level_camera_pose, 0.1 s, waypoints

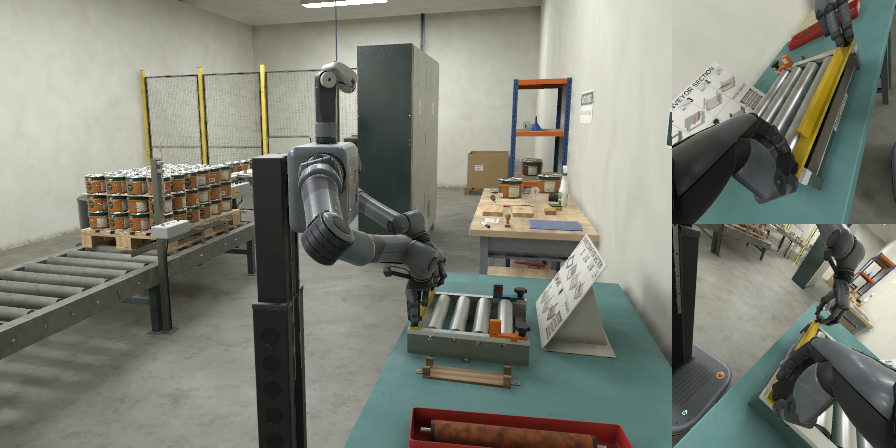R 211 556 1491, -3 100 -2, 16 2 99, 27, tips 12 24 123, 25 66 124, 6 69 124, -13 40 60. L 315 555 1816, 1 100 0, -61 0 79, 29, tips 16 -25 123, 26 -70 124, 6 -71 124, -13 -41 58. Base. Camera 666, 0 19 98, 100 1 0
R553639623497600498516502599027t500500500i500500500m500500500r500500500 L579639704501600500439500579029t500500500i500500500m500500500r500500500 B500500500

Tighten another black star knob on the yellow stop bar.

R554639622499600499538501593012t509517496i500496499m500492498r500500498 L579639704500600500458500591015t502483496i499509498m500508498r500499499
